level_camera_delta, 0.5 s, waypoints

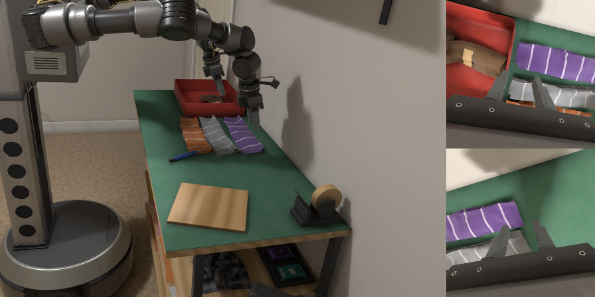R 147 487 1197, 24 97 7, 24 1 -97, 44. L 30 472 1493, 33 94 8, 24 0 -97, 45. Base. Camera 608, 4 44 90, 100 -8 0

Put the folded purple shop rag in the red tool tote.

R510591528501499519500 L522528497495501508497 B500500500
